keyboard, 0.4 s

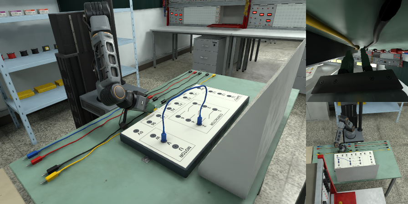R -39 398 712, 63 60 50, -73 24 64, 22. Base. Camera 431, -2 46 89, 100 5 0

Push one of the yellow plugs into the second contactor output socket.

> d13 f5 w13
